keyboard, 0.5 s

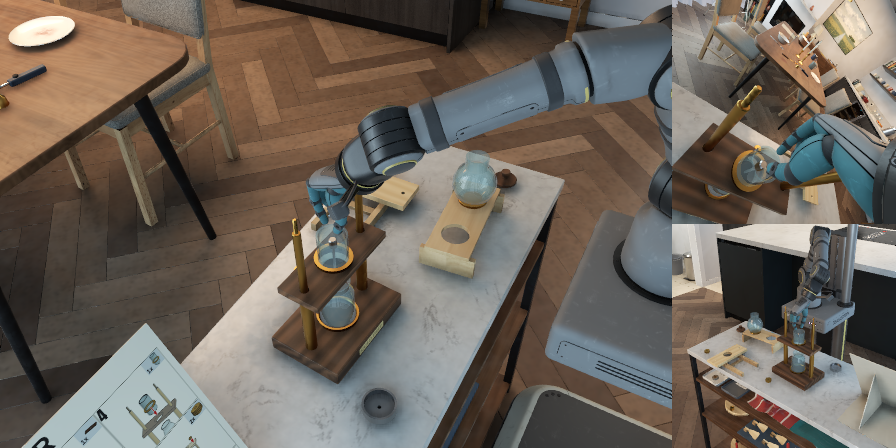R -41 608 645, 0 100 0, -67 0 75, 7, tips 13 25 105, 13 53 106, 6 36 62. Base. Camera 843, -4 69 73, 100 5 0

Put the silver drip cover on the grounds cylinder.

> d36 r12 s62 e3
